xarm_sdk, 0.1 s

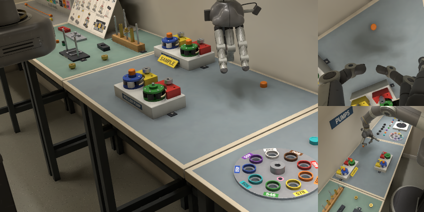R 672 -97 109, -1 0 -100, -51 -86 1, 24, tips 0 -25 158, 30 124 157, 0 23 160, -30 123 159. Base. Camera -175 -1113 602, 45 78 -44, 84 -54 -10
arm.set_servo_cartesian([672.2, -96.7, 108.7, 179.6, 0.7, -30.6])
arm.set_gripper_position(135)
arm.move_thumb(0.0, -24.6, 157.8)
arm.move_index(30.3, 124.3, 156.8)
arm.move_middle(0.0, 22.8, 160.1)
arm.move_ring(-30.3, 122.6, 158.9)
base.move(0.0, 0.0, 0.0)

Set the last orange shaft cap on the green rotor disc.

arm.set_servo_cartesian([721.1, -129.8, 100.6, 180.3, 0.0, -47.0])
arm.move_thumb(0.0, -24.7, 157.9)
arm.move_index(30.3, 124.4, 156.7)
arm.move_middle(0.0, 22.9, 160.1)
arm.move_ring(-30.3, 125.1, 156.8)
